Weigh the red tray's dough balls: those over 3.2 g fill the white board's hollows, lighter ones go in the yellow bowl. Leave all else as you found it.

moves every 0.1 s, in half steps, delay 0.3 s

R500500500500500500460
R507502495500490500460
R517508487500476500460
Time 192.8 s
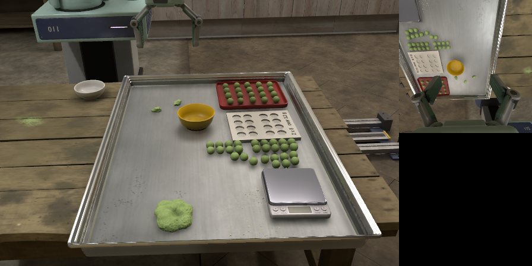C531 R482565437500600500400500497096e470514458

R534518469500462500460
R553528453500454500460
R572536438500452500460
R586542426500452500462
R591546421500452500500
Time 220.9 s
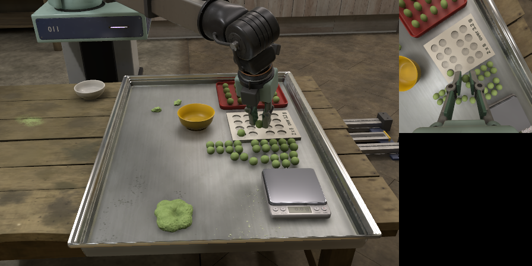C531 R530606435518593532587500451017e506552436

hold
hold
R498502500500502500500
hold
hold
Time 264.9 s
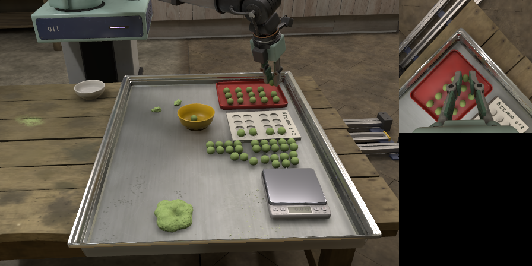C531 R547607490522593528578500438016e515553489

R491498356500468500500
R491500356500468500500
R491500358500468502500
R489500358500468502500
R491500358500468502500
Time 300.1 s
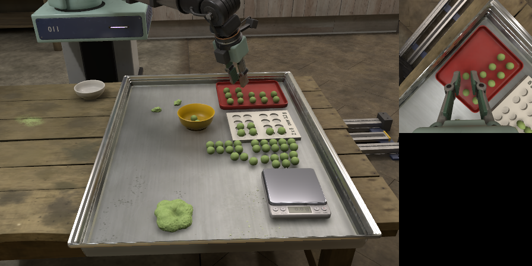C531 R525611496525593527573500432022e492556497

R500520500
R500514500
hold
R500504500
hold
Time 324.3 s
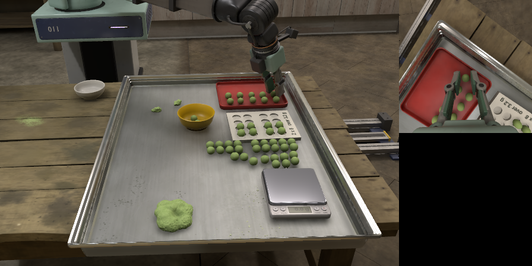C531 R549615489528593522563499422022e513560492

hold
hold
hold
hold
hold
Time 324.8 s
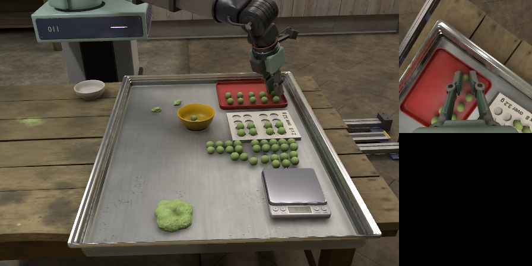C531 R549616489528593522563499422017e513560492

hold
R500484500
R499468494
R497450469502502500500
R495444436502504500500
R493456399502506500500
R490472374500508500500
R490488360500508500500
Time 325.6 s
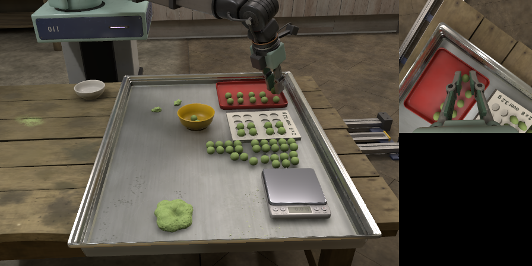C531 R548610487528593522562500422017e513555488

R489496356500508500500
R487500354500508500500
R487500354500508502500
R487500356498508502500
R489500356498508500500
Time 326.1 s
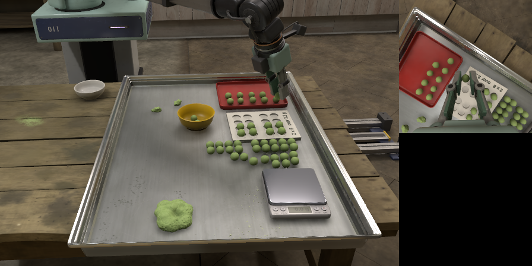C531 R546606461529593521558500419017e512552464

R487500354498508500500
R487500354500508500500
R487500354500508500500
R487500354500508500500
R489502356500508500500
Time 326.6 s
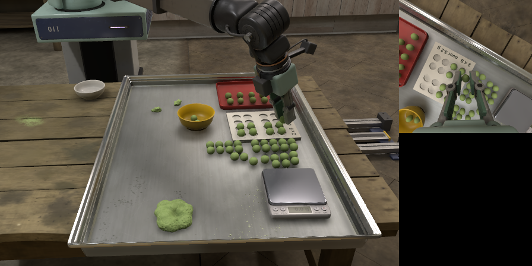C531 R544606432530593519554500416017e511552438

R490506360498508500500
R489512376498508500500
R491520399
R494526432500506500500
R496530463
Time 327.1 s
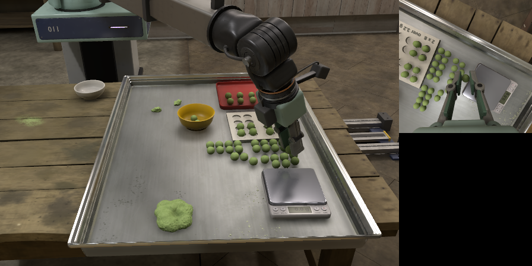C531 R541606403531593518549500413017e510553411

R498524486
R499516494500500500505
hold
hold
hold
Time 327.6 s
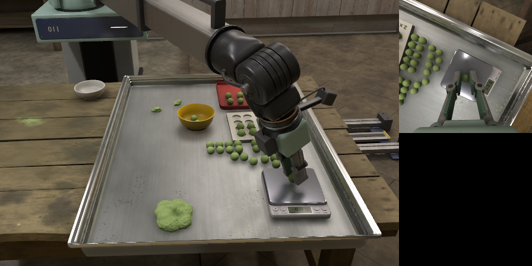C531 R540611392532593517546500411017e509557403

hold
hold
hold
R502502502498500502500
hold
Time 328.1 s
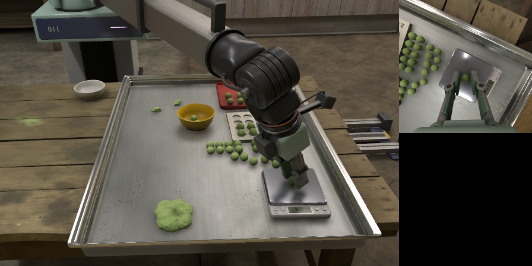C531 R540612392532593517547500412022e509557403

hold
R500500500500500500500
hold
hold
R500500500500500500493
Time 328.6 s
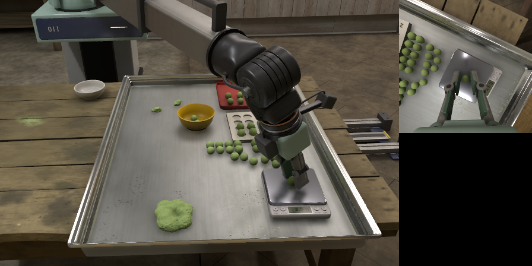C531 R540612392531593517547500412022e510557404

hold
hold
hold
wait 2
R500486502
R496474511
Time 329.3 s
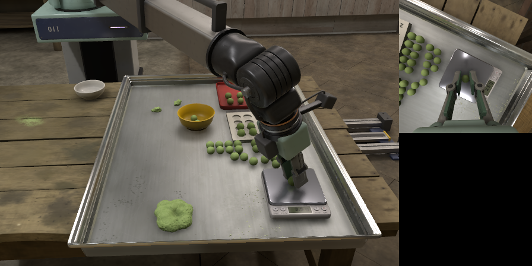C531 R540612392531594516547500412017e509557404

R487464540500494498500
R475468575500490498500
R465478608500484500500
R459488627500482500500
R458494635502482500500
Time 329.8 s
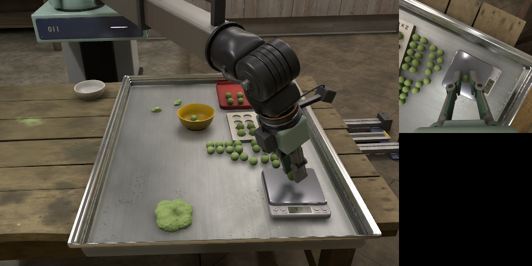C531 R539608395532593517548500412017e508553408

R456498636502482500500
R456500636502482500500
R456500636500482500500
R456500634500482500500
R459502631500482500500
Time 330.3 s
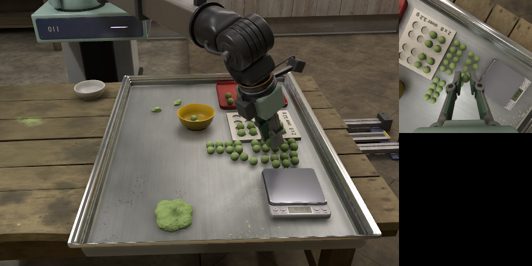C531 R531606420529593521558500419017e500552432

R461508615500482500500
R468512598500482500500
R478516569502482500500
R486518544502484500500
R492514521502488500500
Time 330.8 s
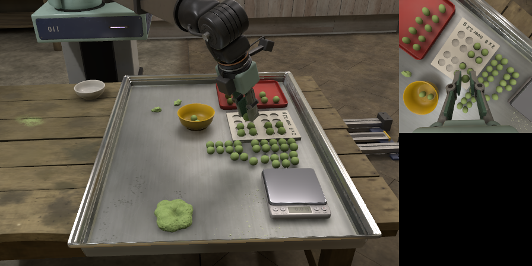C531 R523606446527593524568499426017e493553454

hold
hold
hold
hold
hold
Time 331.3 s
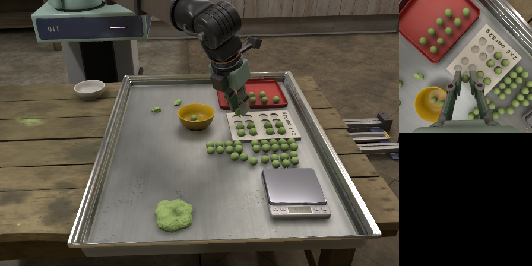C531 R521609454524593527574500433017e492555458

hold
R500510500
R502522500
R502530500
R502530500
R500524500498500500500
R500516500
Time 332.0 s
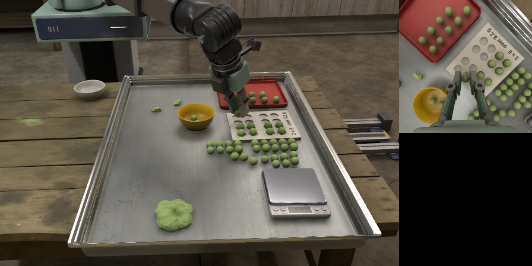C531 R521611454524593527574500433017e492557458

R500510500
R500506500500500500505
hold
hold
hold
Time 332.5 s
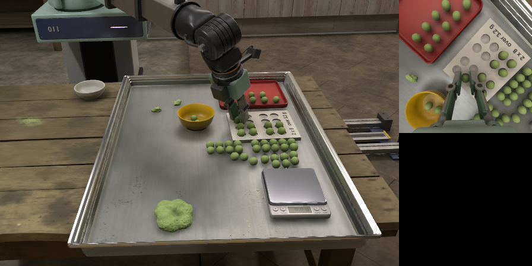C531 R521615454524593526574500433017e492560459

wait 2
R500484500
R503470507
R517456529
R534454561
R551464590500502502500
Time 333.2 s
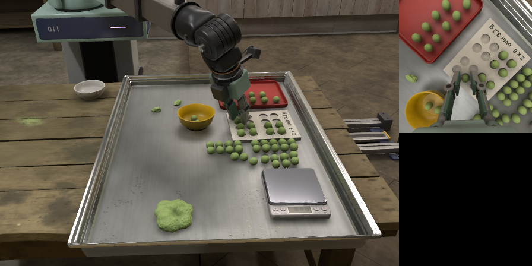C531 R521614454524593527574500433022e492560458

R562478610
R566490619
R566500619
R558508608
R551514590500502498500
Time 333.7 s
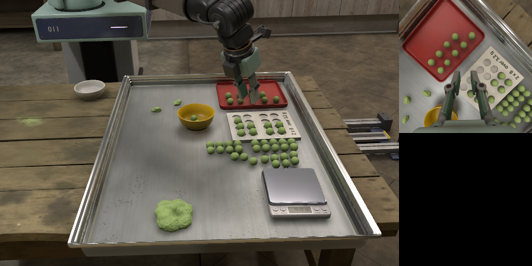C531 R529607468524594526574500432022e498553470

R536518563
R521520540
R511516520
hold
hold
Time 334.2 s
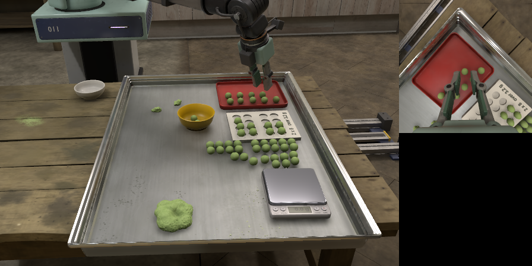C531 R540609488524594526573500431022e507555489

hold
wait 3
R500508498
R500516498
R500524498
R500524500
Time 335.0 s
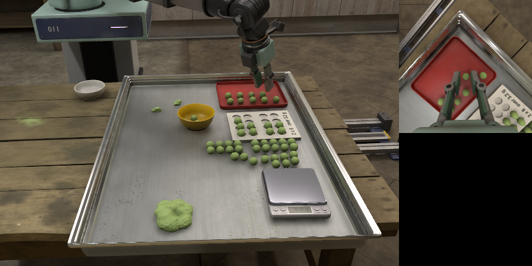C531 R541611489525593526573500431022e507556490

R500518500
R500512500
R500508500
hold
hold
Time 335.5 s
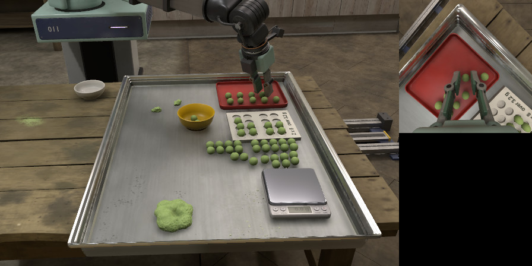C531 R541615489525593526573500431022e507559490

R500502500502500500493
hold
hold
hold
hold
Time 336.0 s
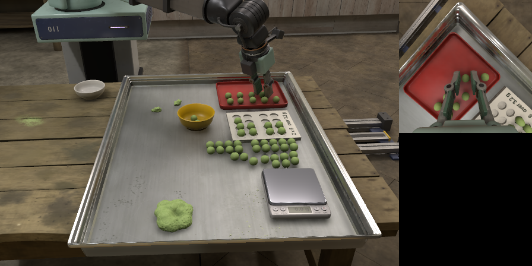C531 R541615488525593526573500431022e508560490

hold
R500484500
R501468494498502500500
R501450470498506500500
R501444437498508500500
R499456400500510500500
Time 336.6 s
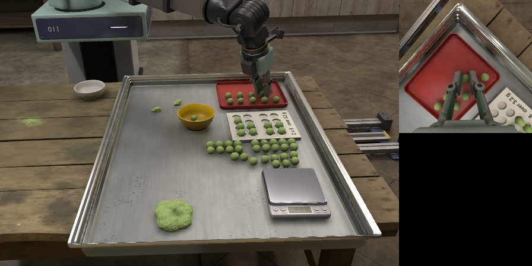C531 R541614488525593526573500431017e508559489

R500472376500512500500
R500486362500514500500
R501494356500514500500
R499498354500514500500
R499500354500512500500
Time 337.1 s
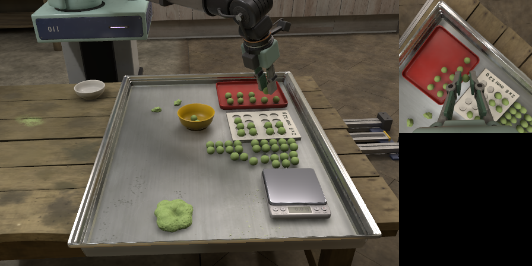C531 R541606470527593524568500426017e508552474

R499500356500512500500
R499500356500512502500
R499500356500514502500
R499500354498514500500
R499500354498514500500
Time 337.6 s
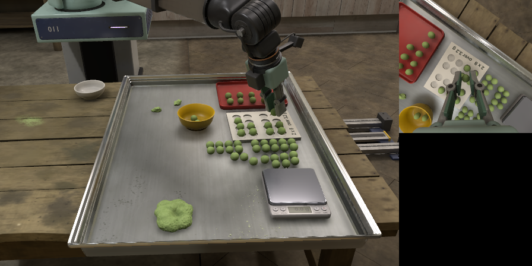C531 R541605440528593522561500421017e509552447

R501502354498514500500
R501502356500514500500
R500506362500512500500
R500512376500512500500
R500520398498512500500
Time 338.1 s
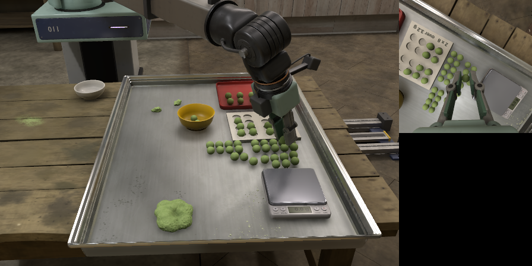C531 R541606411530593519553500415017e509552421

R500526431
R498528463
R500524486500502500500
R499516496500502500505
hold
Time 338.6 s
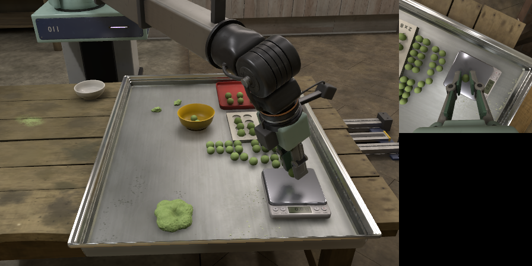C531 R540609393531593517547500412017e509554405

hold
hold
hold
hold
R502502500
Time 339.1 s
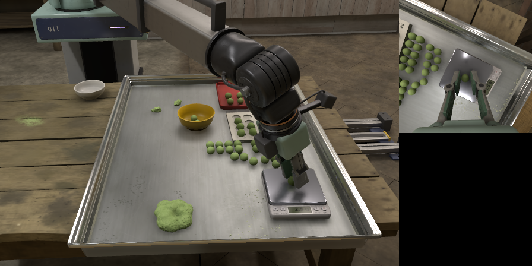C531 R540611392532593517546500411022e509557403

hold
hold
hold
hold
hold
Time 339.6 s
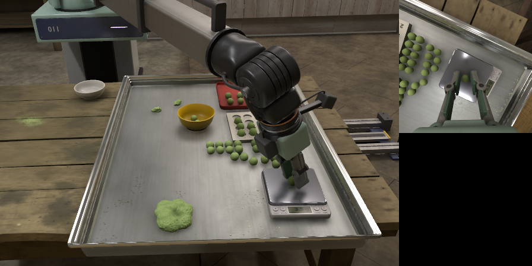C531 R541612392532593517546500411022e509557403

hold
R500500500500498500493
hold
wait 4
R500488502
R498474510
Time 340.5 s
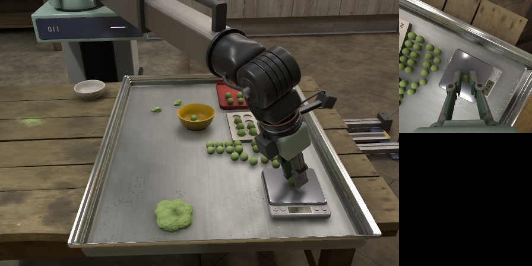C531 R541612392532593517547500412017e509557403

R491466541500496500500
R482468576500490500500
R477478608500484500500
R473488627500482500500
R472494635500482500500
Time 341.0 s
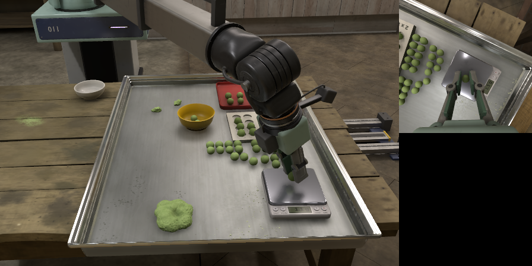C531 R540608395531593517548500412017e508553408

R470498637500482500500
R470500637500482500500
R471500639502482500500
R470502637502482500500
R471502631502482500500
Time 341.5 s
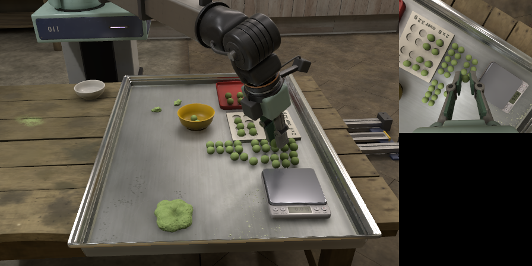C531 R535606420529593520558500419017e503552432

R475508617500482500500
R479512598500482500500
R485516571500482500500
R490518545502484500500
R494514521502488500500
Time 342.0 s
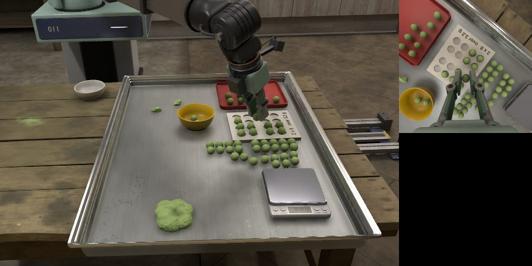C531 R529606446526593524568500426017e498553454

hold
hold
hold
hold
hold
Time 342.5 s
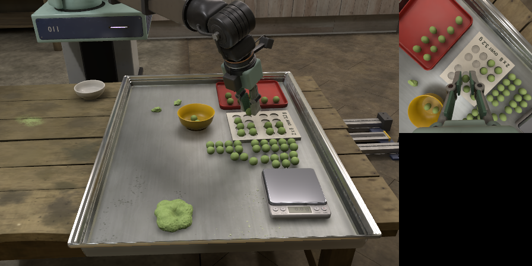C531 R527609454524593527574500433017e498555458

hold
R502510500
R502520500498500500500
R502528500
R500530500
R500524500
R500518500
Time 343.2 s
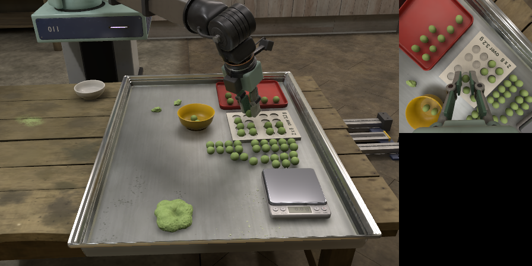C531 R528611454524593527574500433017e498556458

hold
R500504500500500500505
R500502500
hold
hold
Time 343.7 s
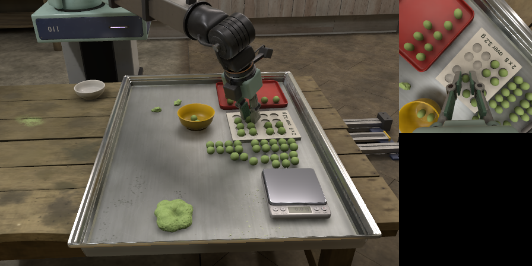C531 R528615454524593526574500433018e498560459

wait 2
R500488500
R501474504
R503458527
R508454556
R513462590
